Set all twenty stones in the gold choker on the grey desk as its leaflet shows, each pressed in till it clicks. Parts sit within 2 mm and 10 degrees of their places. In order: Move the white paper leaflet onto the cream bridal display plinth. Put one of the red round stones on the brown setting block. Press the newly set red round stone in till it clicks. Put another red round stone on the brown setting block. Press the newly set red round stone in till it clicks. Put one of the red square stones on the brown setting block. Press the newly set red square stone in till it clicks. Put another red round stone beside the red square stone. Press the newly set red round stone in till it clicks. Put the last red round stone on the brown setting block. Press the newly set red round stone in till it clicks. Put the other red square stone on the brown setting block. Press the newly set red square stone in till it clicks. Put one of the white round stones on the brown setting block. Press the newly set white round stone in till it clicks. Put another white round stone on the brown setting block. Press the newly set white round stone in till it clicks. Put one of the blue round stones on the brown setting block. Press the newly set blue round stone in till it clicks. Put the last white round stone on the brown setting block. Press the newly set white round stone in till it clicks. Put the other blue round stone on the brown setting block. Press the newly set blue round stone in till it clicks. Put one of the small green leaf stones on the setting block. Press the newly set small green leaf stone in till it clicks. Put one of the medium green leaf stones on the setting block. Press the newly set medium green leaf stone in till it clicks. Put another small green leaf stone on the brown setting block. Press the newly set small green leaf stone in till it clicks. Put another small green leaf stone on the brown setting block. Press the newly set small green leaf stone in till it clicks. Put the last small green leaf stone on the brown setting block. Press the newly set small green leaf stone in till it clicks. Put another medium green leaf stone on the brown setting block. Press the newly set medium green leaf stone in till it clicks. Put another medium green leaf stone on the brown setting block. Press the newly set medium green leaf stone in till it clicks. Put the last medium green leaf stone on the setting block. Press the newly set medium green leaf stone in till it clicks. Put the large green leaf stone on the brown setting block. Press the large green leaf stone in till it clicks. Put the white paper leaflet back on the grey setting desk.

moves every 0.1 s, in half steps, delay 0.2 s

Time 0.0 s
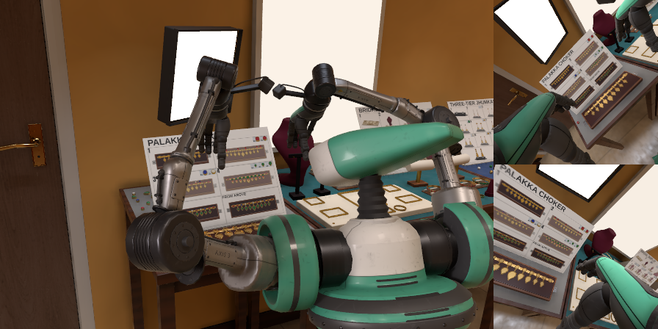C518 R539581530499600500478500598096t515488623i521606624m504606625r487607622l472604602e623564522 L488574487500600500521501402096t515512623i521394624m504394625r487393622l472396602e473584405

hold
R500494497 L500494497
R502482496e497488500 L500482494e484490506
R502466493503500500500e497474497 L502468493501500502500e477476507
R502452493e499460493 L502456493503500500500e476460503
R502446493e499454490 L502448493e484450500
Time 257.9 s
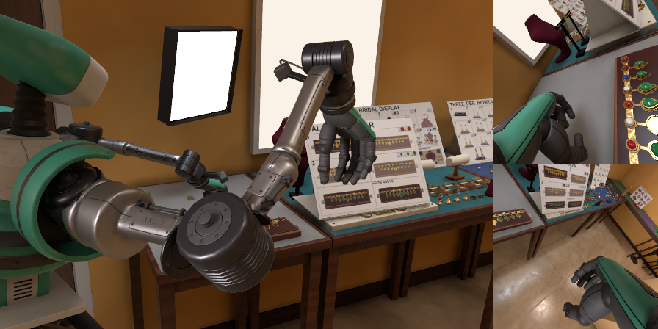C518 R544567438487598488570518569036t515521624i521572625m504572625r488573622l473575609e499565369 L480643562505600506450508414016t517475606i517431608m506457574r490460565l478461559e382586561

L409522589500484500500e413496515
L409516589500484500500e412492510
L409508589500486500500e415490505
L406506588498486501500e419490500
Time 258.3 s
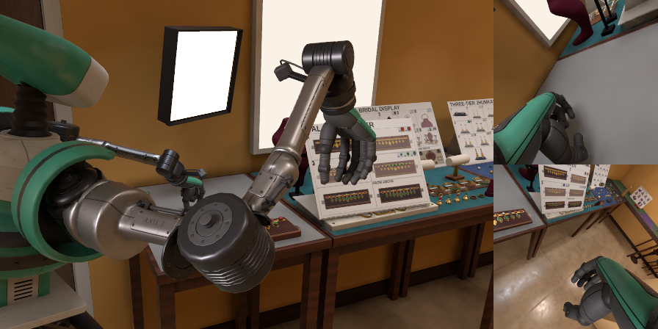C518 R544566438488598488570518569036t515521624i521572625m504572625r488573622l473575609e499565369 L460647580504600507460508409016t517475606i517431608m506457574r490460566l478461559e363585564

L408498590498484501500e424486496
L408498590501484502500e428486493
L409502589501484502500e434488490
L411504587500484500500e443488489
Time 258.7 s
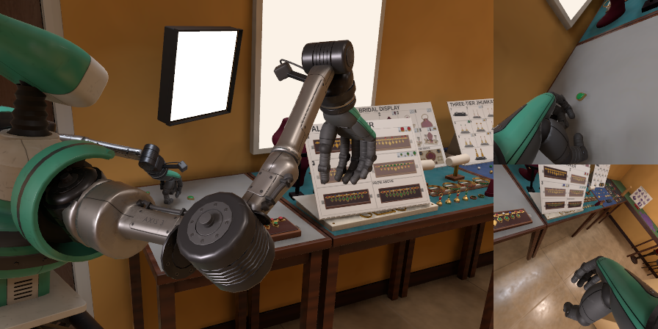C518 R544567438487598488570518569036t515521624i521572625m504572625r488573622l473575609e499565369 L440647598502600507470507405016t517475606i517431608m506457574r490460566l478461559e347583563

L416506584500484500500
L424506575500486500500
L443506554500490500500
L463506534
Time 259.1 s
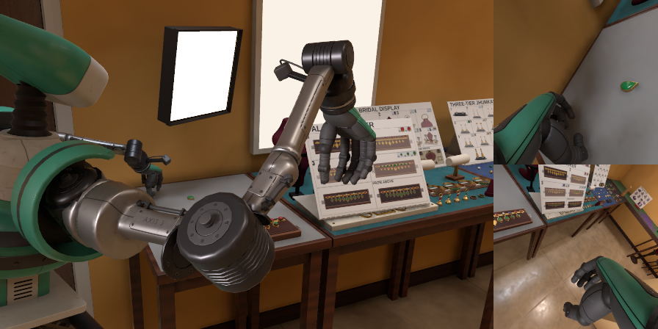C518 R544566438487598488570518569036t515521624i521572625m504572625r488573622l473575609e499565369 L422649614501600507480507402016t517475606i517431608m506457574r490460566l478461559e337581560

L482504516
hold
L500498500
hold
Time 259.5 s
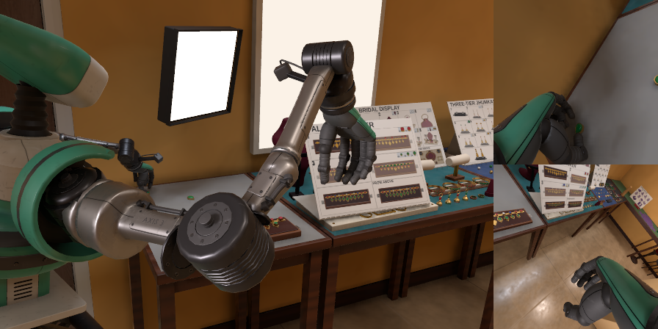C518 R544567438487598488570518569036t515521624i521572625m504572625r488573622l473575609e499565369 L417650619501600507482507402016t517475606i517431608m506457574r490460566l478461559e335581559

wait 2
L502508499502498499500
L502514499
L502518499
L500514500
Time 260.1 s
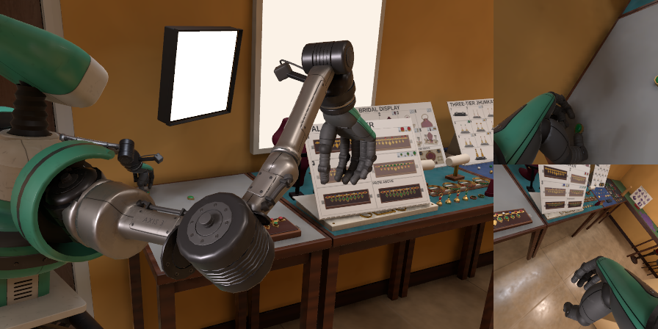C518 R544566438487598488570518569036t515521624i521572625m504572625r488573622l473575609e499565369 L418650619502600508483508402016t517475606i517431608m506457574r490460566l478461559e335581559

hold
L500502500
hold
hold
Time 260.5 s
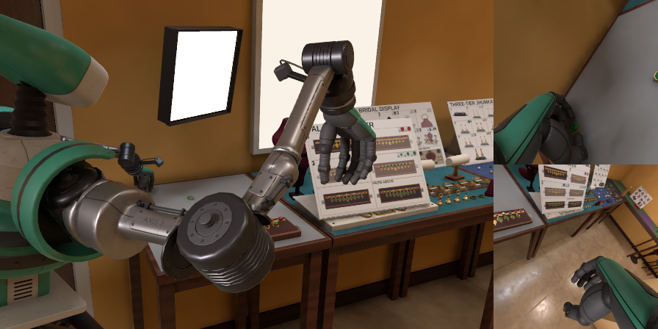C518 R544566438487598488570518569036t515521624i521572625m504572625r488573622l473575609e499565369 L418653619502600508483508402016t517475606i517431608m506457574r490460566l478461559e336582559

Lt501495500i501505499
hold
Li501505500
Lt500498500i500505500
Li500505500
Lt500498500i501505500
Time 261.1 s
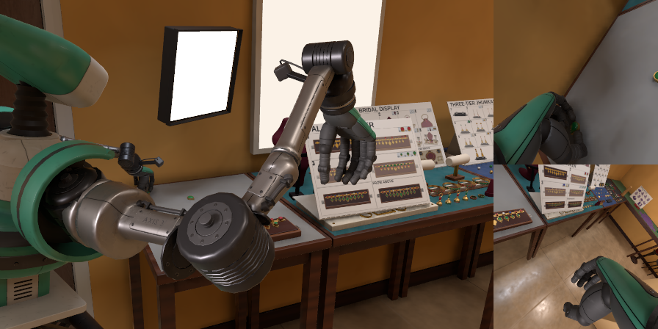C518 R544567438487598488570518569036t515521624i521572625m504572625r488573622l473575609e499565369 L418653619502600508483508402010t518471606i518436607m506457574r490460566l478461559e336582559

Lt500497500i501505500
Lt500499500i500501500
Lt500499499i500502498m500500499r500500499
Lt500497498i500503497m500500497r500500497l501500497
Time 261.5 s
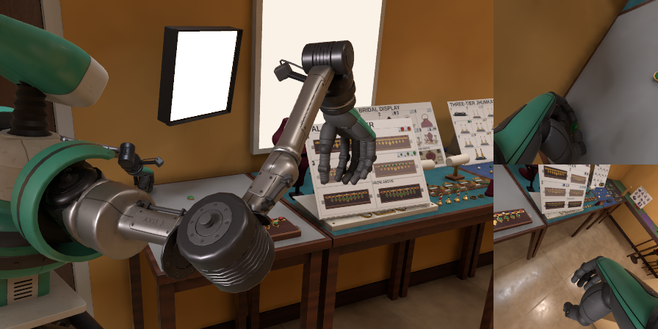C518 R544567438487598488570518569036t515521624i521572625m504572625r488573622l473575609e499565369 L418653619502600508483508402005t518469607i519441608m506457574r490460566l478461559e336582559

L499494498
L499484498t500496498i501505498m500500497r500500497
L507478489500498500500t500498499i501504499m500500497r500500497l501499498
L520482474500496500500t500499499m500500497l500499498
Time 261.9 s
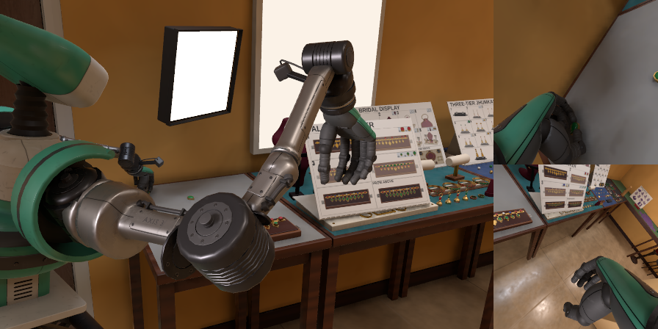C518 R544567438487598488570518569036t515521624i521572625m504572625r488573622l473575609e499565369 L418652618502600508483508402005t518468606i518440608m506457571r490460563l479461557e335581559

L529490459500494500500r500499498
L531500455500494500500m500499499
L524504466
L514502482498498501500e514496505
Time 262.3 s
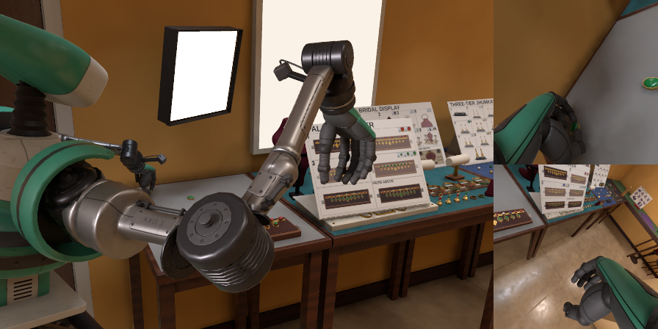C518 R544566438488598488570518569036t515521624i521572625m504572625r488573622l473575609e499565369 L421649614502600508486508401005t518468606i519440608m506457568r490459561l479460555e337581560

hold
hold
hold
L498508501
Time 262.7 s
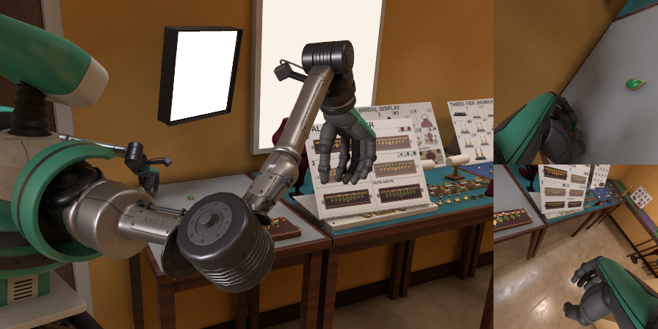C518 R544566438488598488570518569036t515521624i521572625m504572625r488573622l473575609e499565369 L425649610501600508488508401005t518468606i519440608m506456568r490459561l479460555e339581561

L498514501
L500516500
L501512502
L500508500
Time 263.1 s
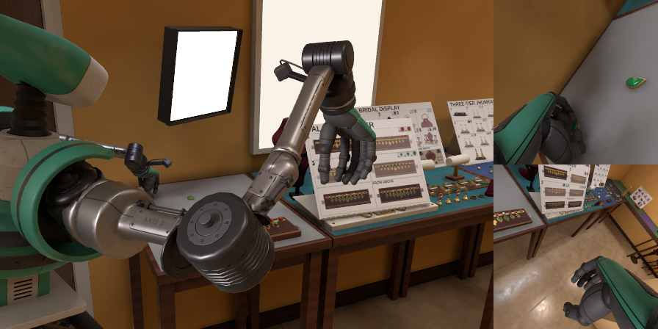C518 R544567438487598488570518569036t515521624i521572625m504572625r488573622l473575609e499565369 L424651610501600507488507401005t518468606i519440608m506456568r490459561l479460555e340582561

hold
hold
L500500500
Li500503499
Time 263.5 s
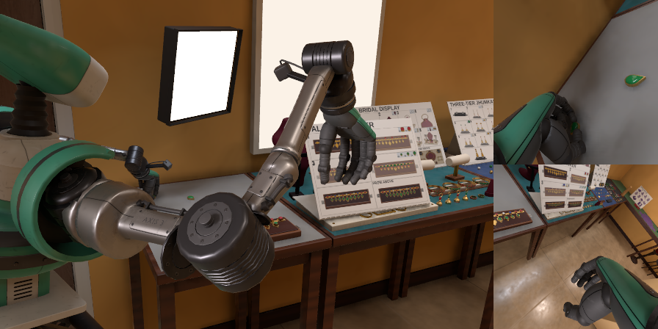C518 R544567438487598488570518569036t515521624i521572625m504572625r488573622l473575609e499565369 L424653610501600507488507401005t518468606i519440608m506456568r490459561l479460555e340582561

Lt500499500i500501500
Lt500501500i500499500
Lt500502500
Lt500503501i500498500
Lt500503501i500497500
Lt499506501i499493500m500500501r500500501l500500501
Lt499508501i499493499m500500503r500500502l500500502
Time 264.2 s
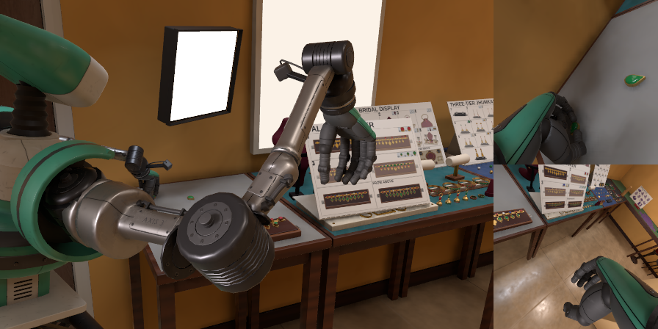C518 R544567438487598488570518569036t515521624i521572625m504572625r488573622l473575609e499565369 L424653610501600507488507401008t518470606i518438608m506456568r490459561l479460555e340582561

Lt499508501m500501505
Lt499506500r500500502l500500502
Lm500500503r500500502l500500502
L500492500r500500502
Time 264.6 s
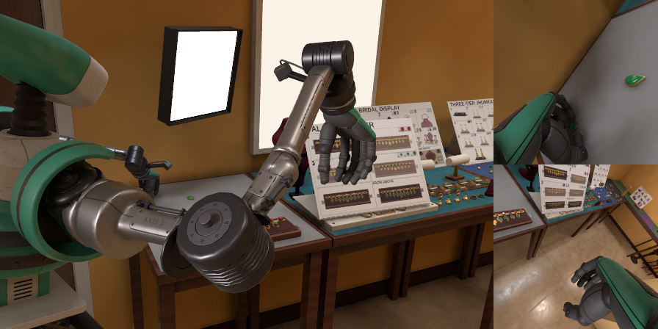C518 R544567438487598488570518569036t515521624i521572625m504572625r488573622l473575609e499565369 L425653610501600507488507401018t517477607i517431607m506457572r490459562l478460556e340582561

L499484498r500500502
L500480500t500499500l501500501
L500484500t501496500r500501501
L500490500r500501501l500501501
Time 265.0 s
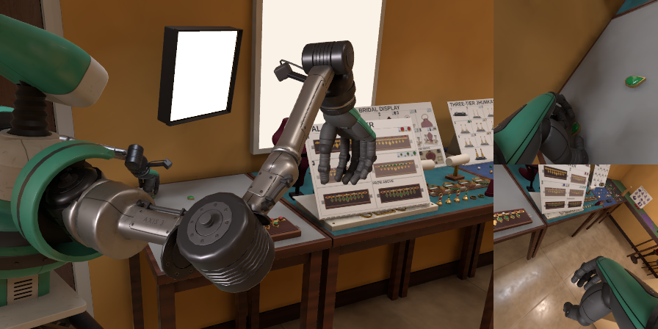C518 R544567438487598488570518569036t515521624i521572625m504572625r488573622l473575609e499565369 L424651610501600507488507401021t516480607i517431607m506456574r490459565l478460558e340582561

Ll500501501
hold
Lt500499500
L500498500
L500492500500506500500
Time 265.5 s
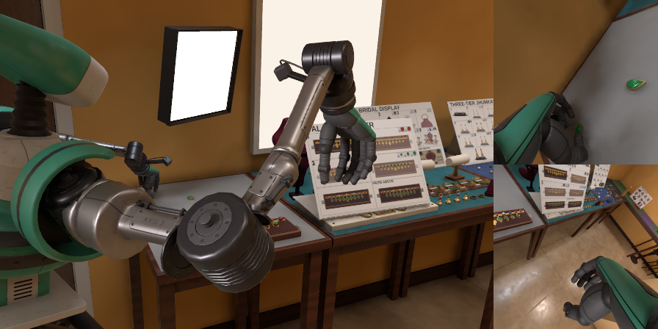C518 R544567438487598488570518569036t515521624i521572625m504572625r488573622l473575609e499565369 L424649610501600507488507401017t517475607i517431607m506456574r490460566l479461560e339582561

L500486500500518500500
L498488501500534500500
L498496501500548500500
L498500501499558498500
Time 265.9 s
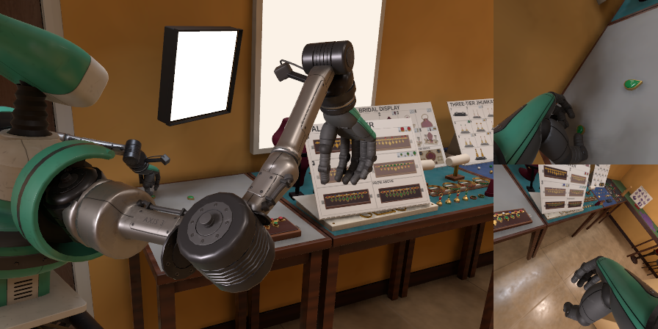C518 R544567438487598488570518569036t515521624i521572625m504572625r488573622l473575609e499565369 L425648610501600507479507402016t517475607i517431607m506456574r490460566l479461560e338581560

L500500500499564498500
L499500498499566498500
L499500498499568498500
L498498501499568498500
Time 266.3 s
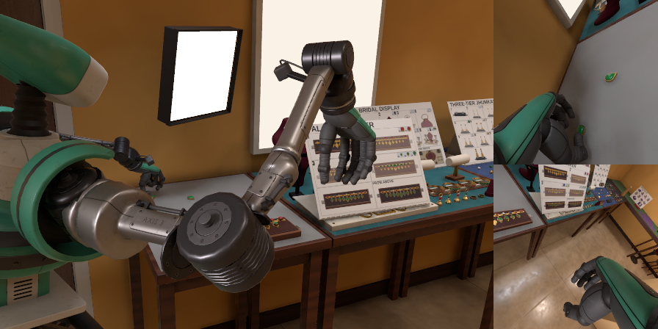C518 R544566438487598488570518569036t515521624i521572625m504572625r488573622l473575609e499565369 L425648610504600506442507419016t517475607i517431607m506456574r490460566l479461560e331579558

L500496503499568498500
L500496503499568498500
L500498500499568498500
L502498499500568500500
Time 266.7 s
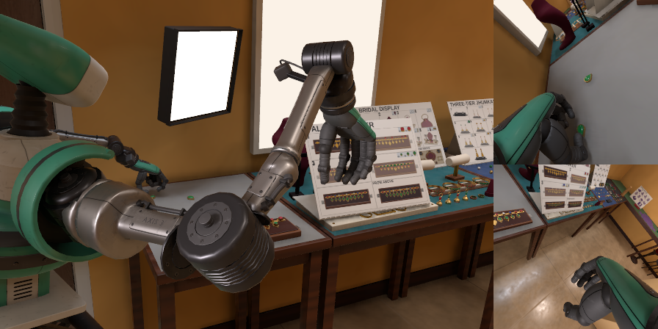C518 R544566438487598488570518569036t515521624i521572625m504572625r488573622l473575609e499565369 L424648610505600503411506455016t517475607i517431607m506456574r490460566l479461560e329578557

L502498499502568499500e539510515
L502500499500568497500
L502502499500566497500
L502508499499562498500
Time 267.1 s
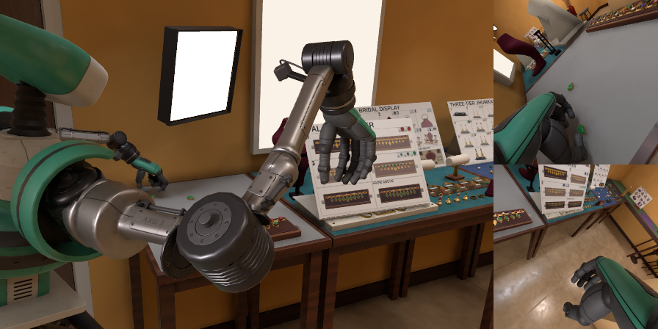C518 R544566438488598488570518569036t515521624i521572625m504572625r488573622l473575609e499565369 L424648610506600500400506507016t517475607i517431607m506456574r490460566l479461560e337581560

L501510502500556500500
L500510500501542502500
L500506500501528502500
hold
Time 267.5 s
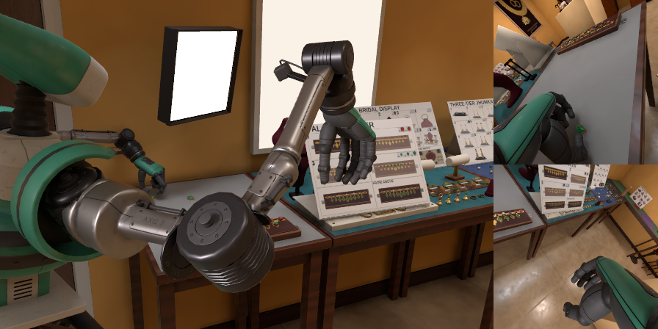C518 R544567438488598488570518569036t515521624i521572625m504572625r488573622l473575609e499565369 L424650610506600498410507544016t517475607i517431607m506456574r490460566l479461560e349585563

L500500500500504500500
hold
hold
L498508501
L498516501
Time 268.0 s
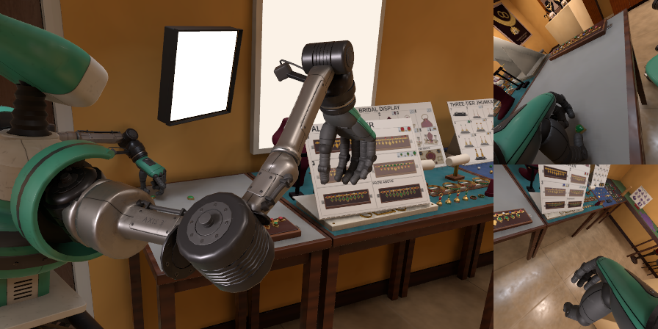C518 R544566438488598488570518569036t515521624i521572625m504572625r488573622l473575609e499565369 L424650610506600497413506549016t517475607i517431607m506456574r490460566l479461560e351586563

L500518500
L500512500
L500506500
hold
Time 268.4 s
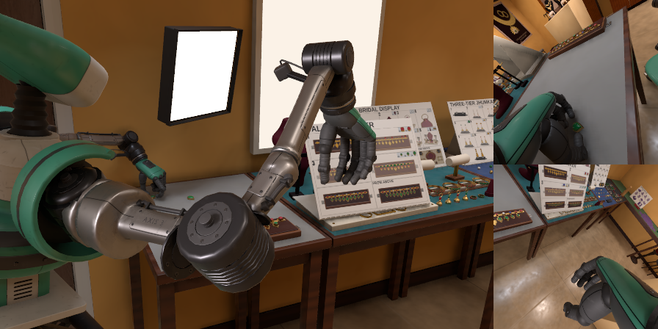C518 R544567438487598488570518569036t515521624i521572625m504572625r488573622l473575609e499565369 L424653610506600497413506549016t517475607i517431607m506456574r490460566l479461560e352587563

hold
Lt500496500i500505500
hold
hold
Lt500498500i500505500
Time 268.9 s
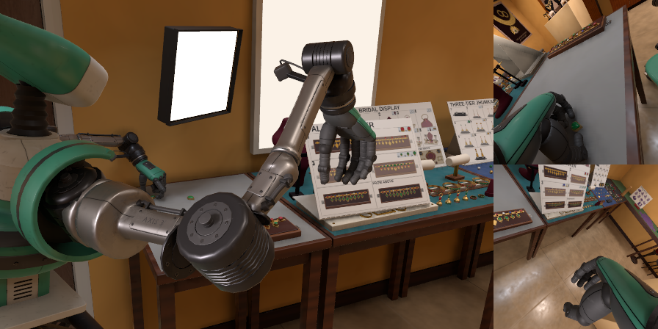C518 R544567438487598488570518569036t515521624i521572625m504572625r488573622l473575609e499565369 L424653610506600497413506549014t517473606i517433607m506456574r490460566l479461560e352587563

Lt500498500
Lt500498500i500505500
Lt500497500i500505500
Lt500497500i500505500
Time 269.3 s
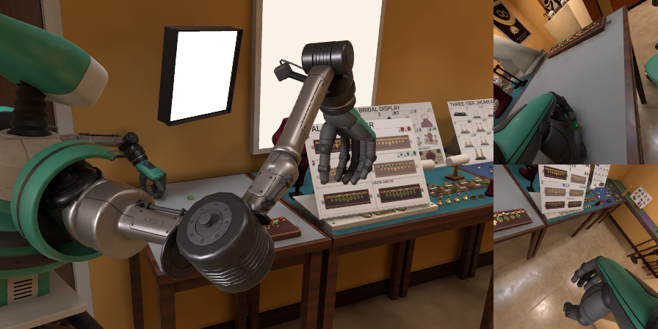C518 R544567438487598488570518569036t515521624i521572625m504572625r488573622l473575609e499565369 L424653610506600497413506549007t517470606i518439608m506456574r490460566l479461560e352587563

Lt500500499i500501499
Lt501498498i501502498m500500499r500500498l500500499
Lt501496497i501504497m500500497r500500497l501500497
Lt501496498
L500492500t500496499i501505498m500500497r500500497l501499497
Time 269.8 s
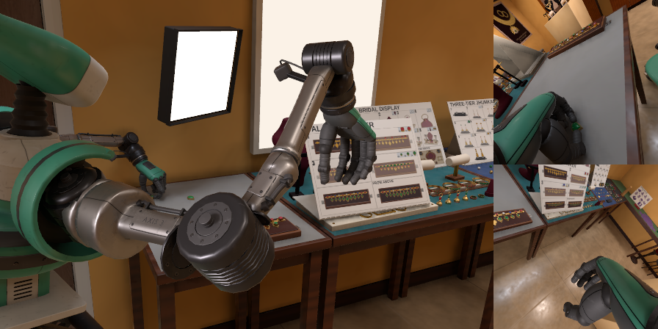C518 R544567438487598488570518569036t515521624i521572625m504572625r488573622l473575609e499565369 L424653610506600497413506549006t517469606i518440608m506456574r490460566l479461559e352587563

L499480498m500500497r500500497l501500497
L504470492500498500500t499498499i500504499m500500497r500500497e484480502
L511470481500492500500m500500497r500500497l500500498
L526480465500482500500m500500497r500499498
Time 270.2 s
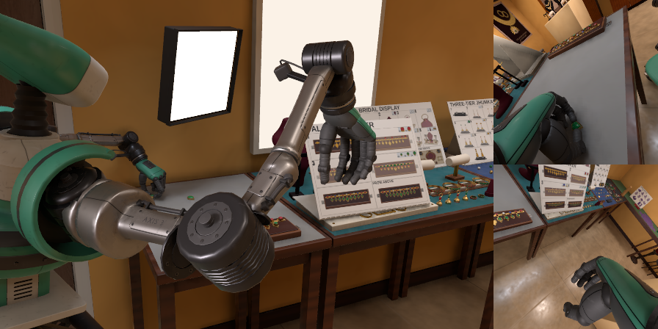C518 R544567438487598488570518569036t515521624i521572625m504572625r488573622l473575609e499565369 L424652610506600497413506549005t518468606i519440608m506456570r490460562l479460556e352587563

L543490441498470501500i501504498l500499499
L557498417498460501500
L563500405500454500500i501505497r499499499l500499499
L566502403500452500500t500497498m500499499
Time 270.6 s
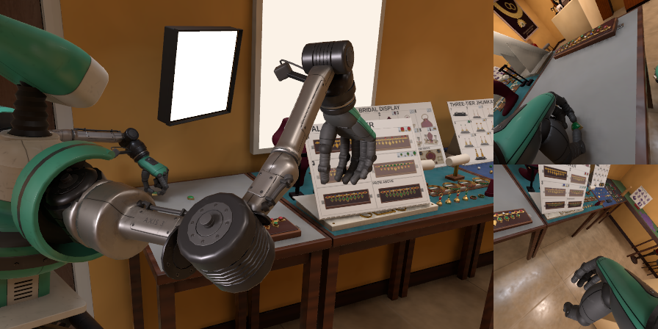C518 R544566438487598488570518569036t515521624i521572625m504572625r488573622l473575609e499565370 L431647601505600498406506535005t517468606i518440608m506456566r491460559l479460553e343583562

L566500406500454500500i501506497m500499498r499499499l500499499e496482501
L565498408500456500500r500499498l500499499
L562492411499456498500m500500498
L562490411499456498500r500499498l500500499e535516506
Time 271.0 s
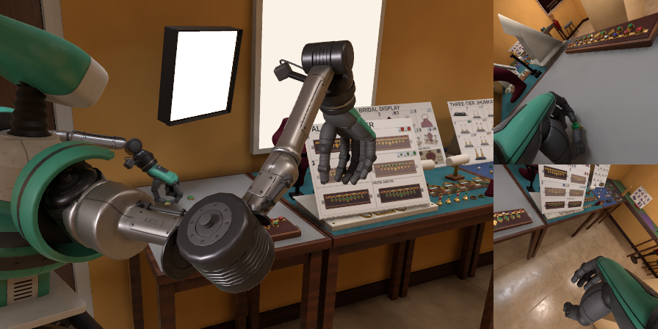C518 R544566438487598488570518569036t515521624i521572625m504572625r488573622l473575609e499565370 L444648584505600500400505507005t517468606i518440608m506455565r490459558l478459553e340581561

L564482410502454499500e552522508
L569476406502450499500
L572474403502448499500
L572478403502448499500
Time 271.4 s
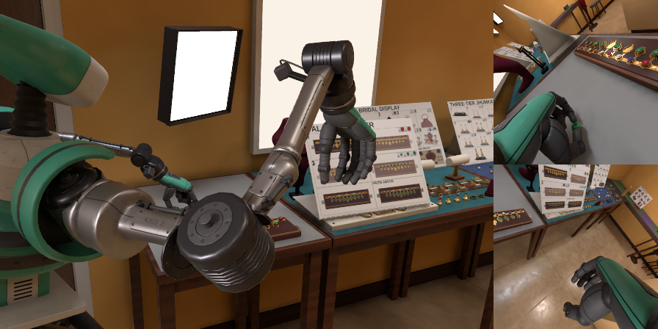C518 R544567438488598488570518569036t515521624i521572625m504572625r488573622l473575609e499565370 L459645563506600501404506473005t518468606i518440608m506455563r490458556l478459551e351583564

L571490402502450499500
L571498402502450499500e642526471
L567504407501454502500e639522457
L559506416501458502500e626520447
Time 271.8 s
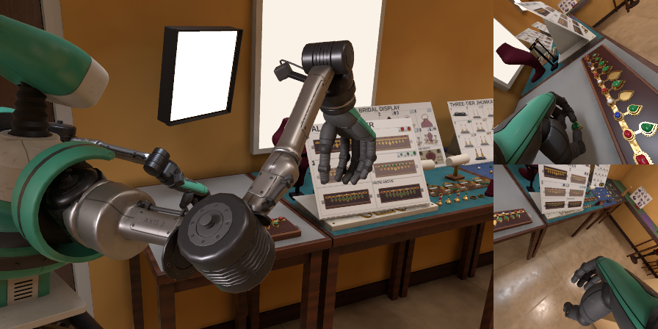C518 R544566438488598488570518569036t515521624i521572625m504572625r488573622l473575609e499565370 L475641543507600503420507441005t518468607i518440608m506455563r490458556l478459551e376589562

L542508437500468500500
L526504459500480500500
L512500483
Lt500498499i501504498r500499500
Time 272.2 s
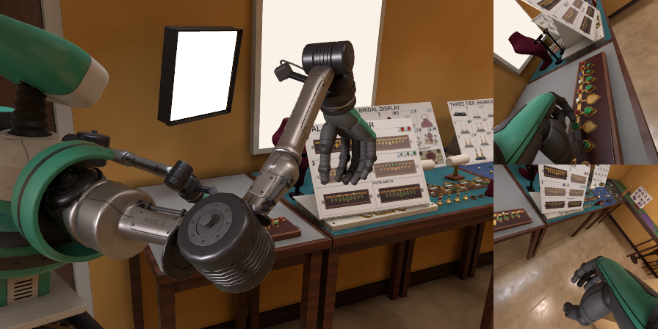C518 R544567438487598488570518569036t515521624i521572625m504572625r488573622l473575609e499565369 L485642529505600505437507423005t518468607i518440608m506455563r490458556l478459551e394592555

L498500501502500499500t500499499i501503498m500500502r500500502l501500501
Lm500501503r500501503l501501502
Lm500501504r500501503
L500502500l500501502
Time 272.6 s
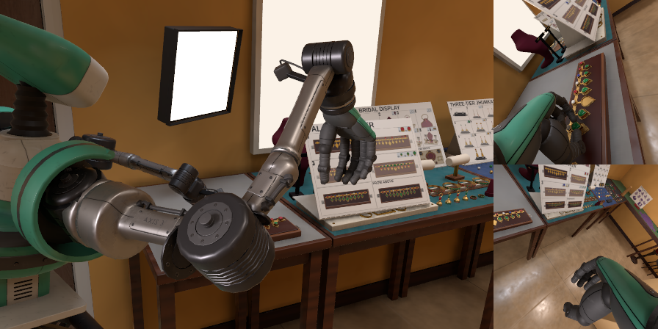C518 R544566438488598488570518569036t515521624i521572625m504572625r488573622l473575609e499565369 L487642527505600505440507421005t518468607i518440608m506455563r490457556l478459551e397592553

L500506500
L501512502
L501514502501500502500
L500512500
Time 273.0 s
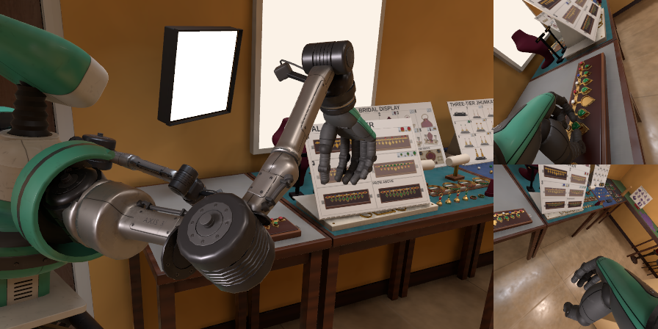C518 R544567438487598488570518569036t515521624i521572625m504572625r488573622l473575609e499565369 L487643527505600506440508421005t518468606i519440608m506456567r490458559l478460554e397593553

hold
hold
hold
L498500501500498500500t500500499i500502500
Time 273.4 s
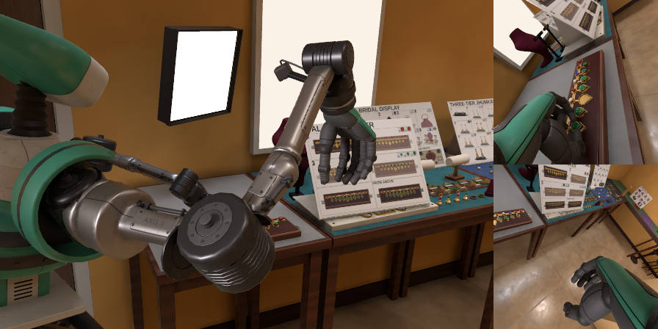C518 R544567438487598488570518569036t515521624i521572625m504572625r488573622l473575609e499565369 L487645527505600506440508421005t518468607i519440608m506456567r490458559l478460554e398594553

Lt500500501i500501500
L500498500500498500500t500501500i500499500
L500496500t500502500i500498499
L500492500t500503500i500497500
